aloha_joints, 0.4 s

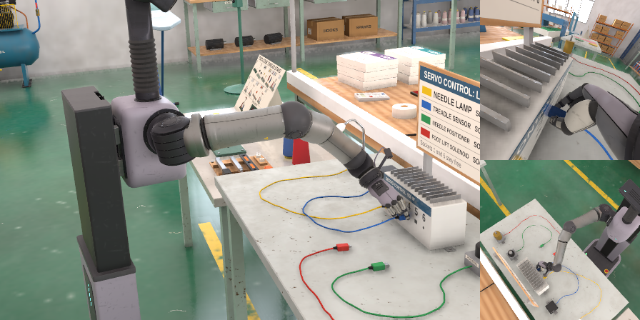R joints 101 21 37 67 72 68 -12, 646 -266 56, 53 -10 -84, -18 -98 0, 5, tips 8 28 103, 13 54 106, 6 38 53, -8 37 47. Torso joints 778. Base. Camera -332 -1651 820, 33 88 -34, 93 -37 -6
[1.768, 0.374, 0.654, 1.169, 1.257, 1.188, -0.212, 0.06, 0.008, 0.028, 0.103, 0.013, 0.054, 0.106, 0.006, 0.038, 0.053, -0.008, 0.037, 0.047, 0.778, 0.000, 0.000, 0.000]

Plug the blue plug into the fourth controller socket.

[1.780, 0.387, 0.648, 1.200, 1.249, 1.189, -0.195, 0.18, 0.010, 0.020, 0.104, 0.012, 0.061, 0.105, 0.006, 0.038, 0.055, -0.008, 0.036, 0.050, 0.778, 0.000, 0.000, 0.001]
